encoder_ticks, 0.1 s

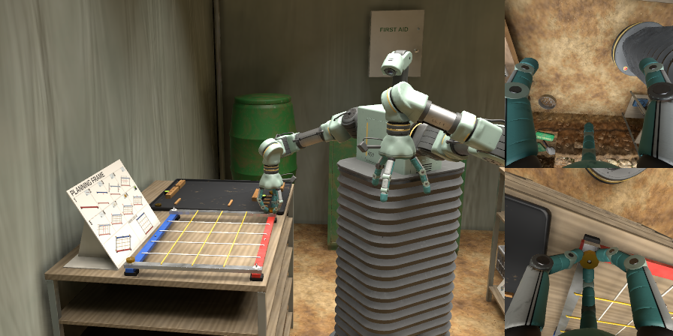R joints 49 56 -54 124 -153 127 148, 391 -289 56, 0 0 -100, 71 71 0, 21, tips 0 -17 146, 16 10 146, -17 9 146. L joints 119 72 -90 108 -132 148 -111, 382 416 328, 0 0 -100, 0 -100 0, 142, tips 0 82 147, 71 -41 147, -71 -41 147. Torso joints 357. Base. Camera 1287 1457 743, -41 -88 -26, -90 43 -2
2604,2690,1432,3454,306,3488,3736,21,0,-17,146,16,10,146,-17,9,146,3400,2866,1021,3273,542,3731,788,142,0,82,147,71,-41,147,-71,-41,147,357,0,0,2048

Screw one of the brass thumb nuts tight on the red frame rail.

2569,2675,1486,3453,262,3543,3950,6,0,-4,139,-2,0,135,0,-1,136,3400,2866,1021,3273,542,3731,788,142,0,82,147,71,-41,147,-71,-41,147,357,0,0,2048
